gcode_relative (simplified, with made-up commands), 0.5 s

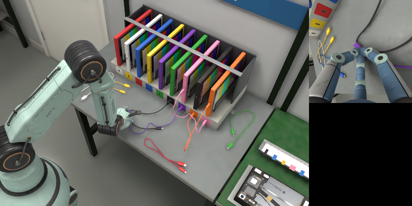R 452 -50 29, 67 29 -68, -62 -29 -73, 0, tips 0 -7 149, 5 3 149, -6 3 149. Base. Camera -137 -678 1205, 48 38 -79, 61 -79 -1

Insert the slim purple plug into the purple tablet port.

G91 G1 X0.2 Y0.1 Z23.2 A0.0 B0.0 C0.0 S8.6
M100 (thumb) 0.0 3.8 -3.4
M100 (index) -5.5 -2.8 -4.5
M100 (middle) 5.6 -2.8 -4.5
